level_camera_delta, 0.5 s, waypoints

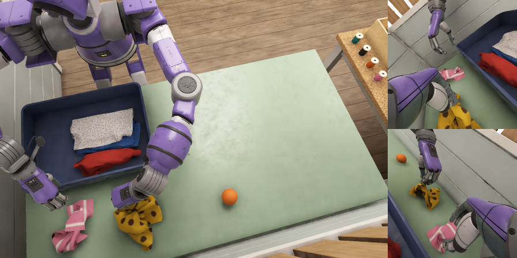R -433 868 122, 1 100 0, 58 0 -81, 42, tips 15 18 124, 21 75 125, 4 75 125, -12 76 122. L -217 907 112, -1 100 -2, 96 1 28, 0, tips 11 -47 121, 20 -45 123, 2 -52 126, -12 -47 121. Base. Camera 1040, 1 93 37, 100 -1 0

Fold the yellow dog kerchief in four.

R500500500500500500501t500500500i500500500r499500500 L508446506493497501500t508478489i499512494m503510494r500500500
